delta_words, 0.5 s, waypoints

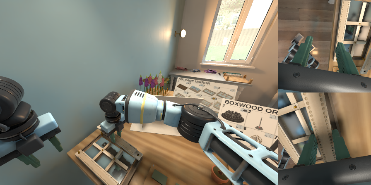R -115 415 338, -1 100 1, 59 0 81, 29. L -273 293 178, -2 99 12, 65 -8 76, 44. Base. Head -14 26. Camera 519, 0 44 90, 100 0 0

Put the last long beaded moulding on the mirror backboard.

R left 15 down 31 away 4 ccw 5 close 29 L right 0 tipaway 0 B500500500
